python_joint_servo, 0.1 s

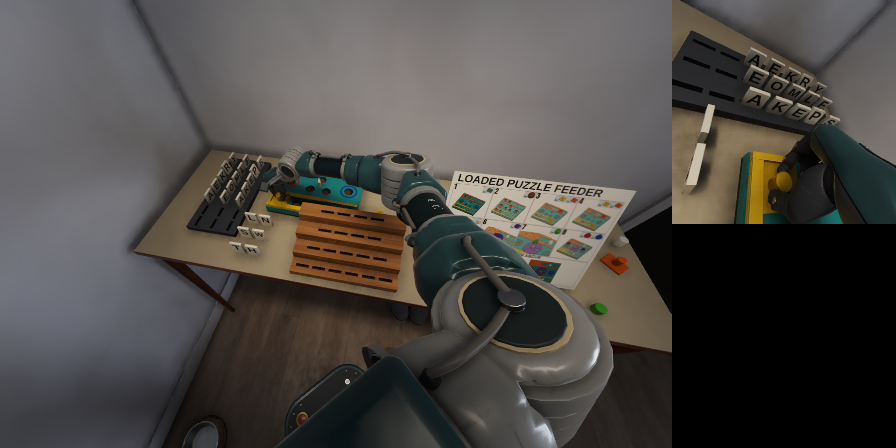R joints 63 36 -81 60 66 -36 13, 701 -202 56, 0 0 -100, 96 29 0, 10, tips 14 27 124, 16 61 125, 7 45 63, -10 43 56, -22 42 51. Torso joints 760. Base. Head -35 54. Camera 114 -46 691, 48 -33 -82, -57 -82 0
arm.servo_j([1.096, 0.632, -1.412, 1.045, 1.155, -0.630, 0.221])
arm.gripper.move(0.010)
arm.move_thumb(0.014, 0.027, 0.124)
arm.move_index(0.016, 0.061, 0.125)
arm.move_middle(0.007, 0.045, 0.063)
arm.move_ring(-0.010, 0.043, 0.056)
arm.move_little(-0.022, 0.042, 0.051)
torso.move(0.760)
base.move(0.000, 0.000, 0.000)
head.move(-0.602, 0.951)

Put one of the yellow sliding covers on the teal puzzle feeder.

arm.servo_j([1.095, 0.633, -1.412, 1.045, 1.155, -0.628, 0.220])
arm.gripper.move(0.012)
arm.move_thumb(0.015, 0.027, 0.124)
arm.move_index(0.016, 0.064, 0.125)
arm.move_middle(0.007, 0.044, 0.063)
head.move(-0.600, 0.951)
